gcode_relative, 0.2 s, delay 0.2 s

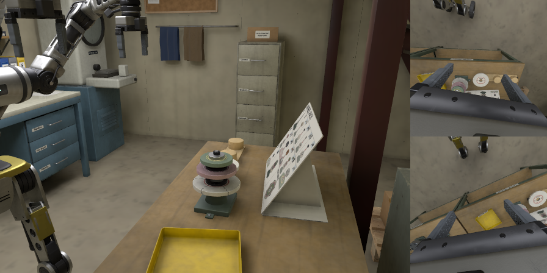R 401 -11 493, 0 0 -100, 0 100 0, 110. L 366 373 459, 0 0 -100, 0 100 0, 110. Base. Camera 1132 -549 544, -44 84 -32, 89 46 -1

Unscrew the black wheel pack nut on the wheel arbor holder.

T1 G91 G1 X0.8 Y0.6 Z0.4
T2 G91 G1 X-0.5 Y0.4 Z0.0
M100 (base) 45.4 1.4 5.2
